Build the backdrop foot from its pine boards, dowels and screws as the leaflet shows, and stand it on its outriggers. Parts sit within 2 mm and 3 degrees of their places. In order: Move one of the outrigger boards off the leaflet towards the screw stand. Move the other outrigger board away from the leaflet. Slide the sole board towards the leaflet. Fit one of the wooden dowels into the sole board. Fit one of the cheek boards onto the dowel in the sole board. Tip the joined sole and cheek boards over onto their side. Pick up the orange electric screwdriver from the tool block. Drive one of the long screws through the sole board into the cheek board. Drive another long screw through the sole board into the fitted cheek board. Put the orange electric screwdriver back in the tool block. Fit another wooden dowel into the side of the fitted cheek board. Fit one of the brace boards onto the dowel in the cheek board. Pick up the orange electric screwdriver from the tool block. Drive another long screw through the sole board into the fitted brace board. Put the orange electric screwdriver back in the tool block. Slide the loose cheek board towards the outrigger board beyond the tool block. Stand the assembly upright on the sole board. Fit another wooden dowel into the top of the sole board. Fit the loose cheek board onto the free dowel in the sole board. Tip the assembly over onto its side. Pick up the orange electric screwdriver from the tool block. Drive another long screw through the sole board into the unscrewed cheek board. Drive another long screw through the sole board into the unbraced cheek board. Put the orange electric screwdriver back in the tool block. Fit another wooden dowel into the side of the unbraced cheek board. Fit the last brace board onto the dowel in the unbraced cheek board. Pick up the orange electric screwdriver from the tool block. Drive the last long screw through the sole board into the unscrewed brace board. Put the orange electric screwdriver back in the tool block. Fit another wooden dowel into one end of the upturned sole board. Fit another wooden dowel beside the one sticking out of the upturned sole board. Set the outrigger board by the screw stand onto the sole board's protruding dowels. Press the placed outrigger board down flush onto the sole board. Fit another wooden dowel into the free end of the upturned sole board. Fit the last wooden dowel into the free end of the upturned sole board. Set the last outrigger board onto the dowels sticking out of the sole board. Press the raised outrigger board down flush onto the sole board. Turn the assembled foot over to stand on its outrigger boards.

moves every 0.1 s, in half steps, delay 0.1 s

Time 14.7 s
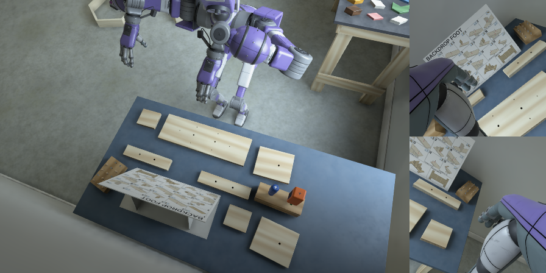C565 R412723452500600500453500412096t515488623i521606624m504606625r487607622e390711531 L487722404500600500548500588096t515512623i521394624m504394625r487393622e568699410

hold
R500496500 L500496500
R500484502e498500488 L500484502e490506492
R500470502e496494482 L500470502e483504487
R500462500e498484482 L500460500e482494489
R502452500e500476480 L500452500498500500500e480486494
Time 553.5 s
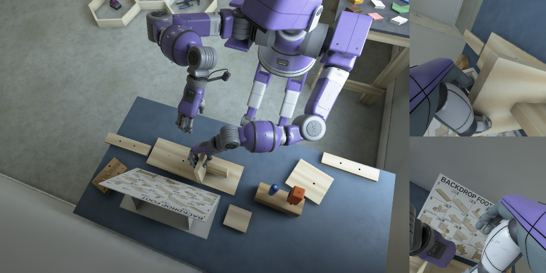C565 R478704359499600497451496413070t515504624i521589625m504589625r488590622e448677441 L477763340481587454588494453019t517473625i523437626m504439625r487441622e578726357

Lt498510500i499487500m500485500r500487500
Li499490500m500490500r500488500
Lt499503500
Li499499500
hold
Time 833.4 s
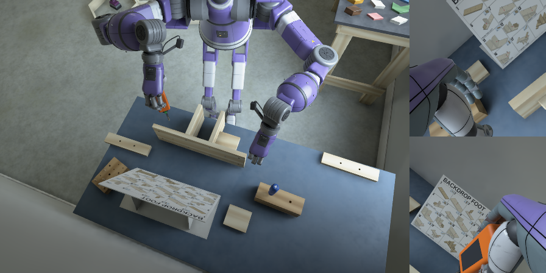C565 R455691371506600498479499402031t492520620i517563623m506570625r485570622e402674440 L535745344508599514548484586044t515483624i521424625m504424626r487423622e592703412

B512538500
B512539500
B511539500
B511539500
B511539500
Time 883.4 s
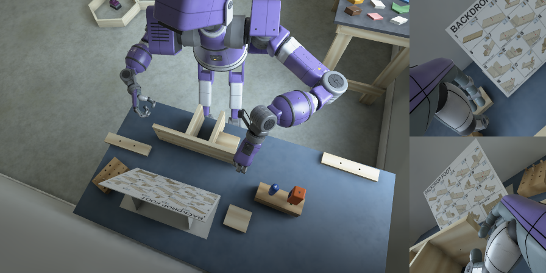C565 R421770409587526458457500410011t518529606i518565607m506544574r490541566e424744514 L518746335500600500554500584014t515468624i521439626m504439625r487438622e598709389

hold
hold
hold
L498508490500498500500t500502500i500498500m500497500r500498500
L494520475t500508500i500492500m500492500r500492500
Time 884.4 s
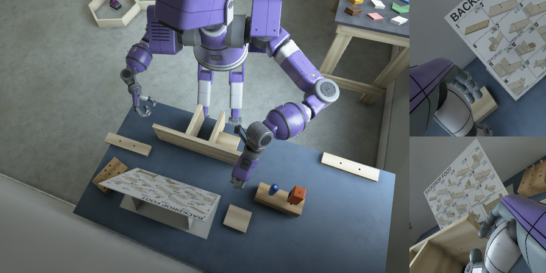C565 R421771409587526458457500410011t518529606i518565607m506544574r490541566e424744514 L514758319500600501549499587056t515488624i521418626m504417625r487417622e587716382

L483560424497490500500t500518499i500486500m500483500r500485500
L485560425498492501500t500515499i500486499m500485500r500488500e440516474
L485560425498492501500t500509499i500491499r500491500
L485558430497492500500r500494499
L487562439497492500500
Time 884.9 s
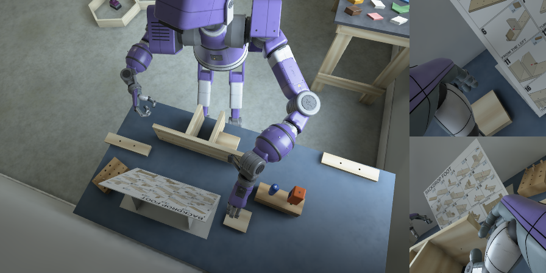C565 R421770409587526458457500410011t518529606i518565607m506544574r490541566e424744514 L510772301500600501542499591096t515511623i521396625m504395626r487396622e573720376

L490558458i500499500
L494554477r500499500
L499542491
L500526497
L502514499500498500500
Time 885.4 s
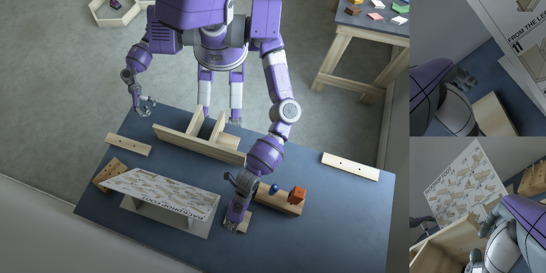C565 R421771409587526458457500410011t518529606i518565607m506544574r490541566e424744514 L508788291500600500539500592096t515512623i521394624m504394626r487393621e559726374

L500504500
hold
hold
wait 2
L502500499
hold
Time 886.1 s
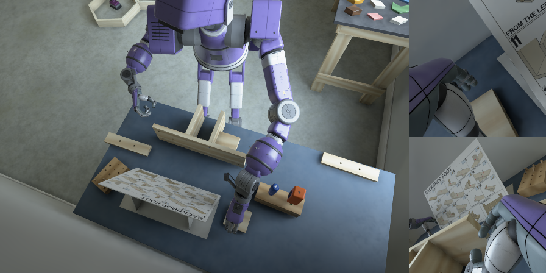C565 R421771409587526458457500410011t518529606i518565607m506544574r490541566e424744514 L508789291500600500539500592096t515512623i521394624m504394626r487393621e559726374

hold
L500500500
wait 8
L500506500
L500512500
L500520500
L500526500
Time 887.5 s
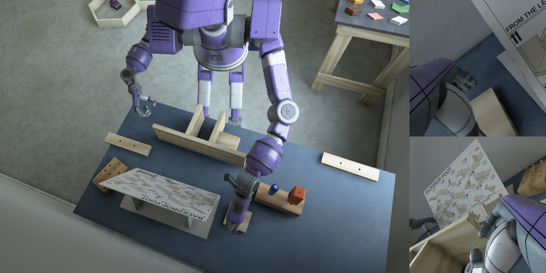C565 R421771409587526458457500410011t518529606i518565607m506544574r490541566e424744514 L508791291500600500538500592096t515512623i521394624m504394626r487393621e558727374

L501528502
L500526500
L502520499
L500512500
hold
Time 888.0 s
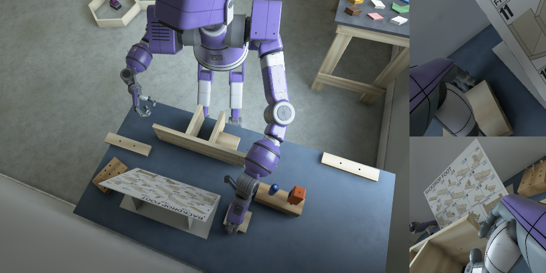C565 R421771409587526458457500410011t518529606i518565607m506544574r490541566e424744514 L508797291500600500538500592096t515512623i521394624m504394626r487393621e555729375

hold
hold
Lt500497501i500502501r500501500
Lt500490501i500510501m500506500r500507500
Lt500486501i500515501m500512500r500512500
Lt500492500i500511500m500511500r500512500
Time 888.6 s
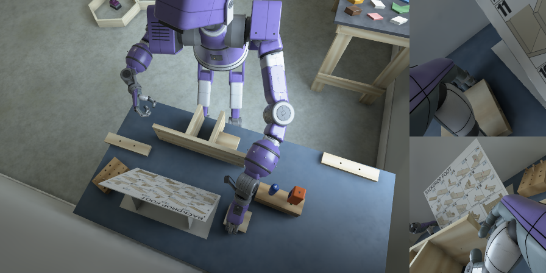C565 R421771409587526458457500410011t518529606i518565607m506544574r490541566e424744514 L508798291500600500538500592096t515508624i521398625m504395626r487395621e555730375

Lt500499500i500499500m500499500r500506500
Lt500490502i500503501m500497500r500501500
Lt500481502i499508502m499500500r500502500
Lt500477502i499512502m500505500
Lr501504501
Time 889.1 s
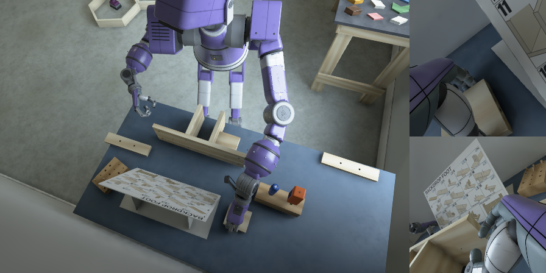C565 R421771409587526458457500410011t518529606i518565607m506544574r490541566e424744514 L508798291500600500538500592086t516502625i521403625m504401626r487403621e555730375

Lt499479500i500515501m500505500r501505501
hold
Lr500504501
hold
hold
L500498500
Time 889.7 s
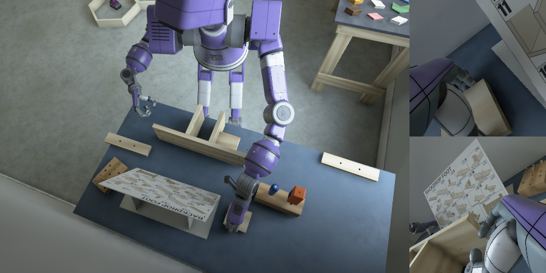C565 R421771409587526458457500410011t518529606i518565607m506544574r490541566e424744514 L508798291500600500538500592084t515502624i521403625m504402625r487403622e555730375

L500492500
L500480500
L500466500
L500454500e524478493
L500446500
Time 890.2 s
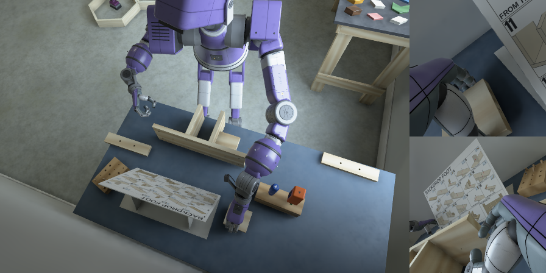C565 R421771409587526458457500410011t518529606i518565607m506544574r490541566e424744514 L508792291500600500538500592084t515502624i521403625m504402625r487403622e557728374

L500450500
L500464500
L500482500
hold
L500498500
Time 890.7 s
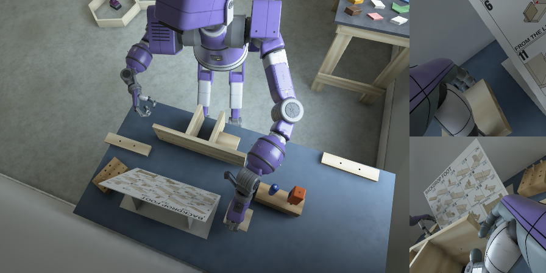C565 R421771409587526458457500410011t518529606i518565607m506544574r490541566e424744514 L508783291500600500538500592084t515502624i521403625m504402625r487403622e561724373

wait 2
L502492506
L501480516
L505458531
L506438547
L507424556r501503500
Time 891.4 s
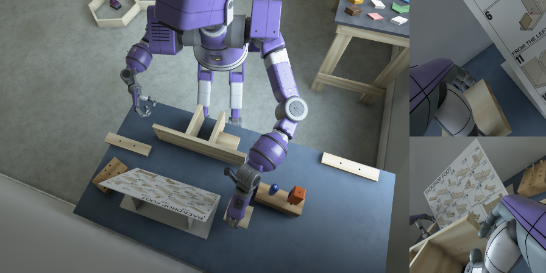C565 R421771409587526458457500410011t518529606i518565607m506544574r490541566e424744514 L509778294500600500538500592084t515502624i521403625m504402625r487403622e566723374

L508420560e555468513
L509416562e554464514
L508420560e546466514
L505436550
L504454537
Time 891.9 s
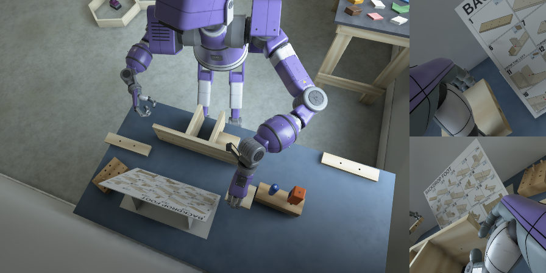C565 R421771409587526458457500410011t518529606i518565607m506544574r490541566e424744514 L511757310500600499538501592084t515502624i521403625m504402625r488402621e581715378

L502474520
hold
hold
hold
hold
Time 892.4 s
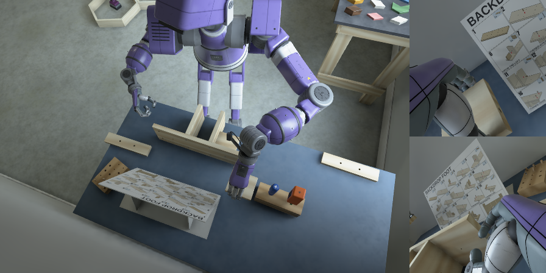C565 R421771409587526458457500410011t518529606i518565607m506544574r490541566e424744514 L512750315500600500538500592084t515502624i521403625m504402625r488402621e584712379

B498500500
B490501500
B476503500
B461505500
B451506501
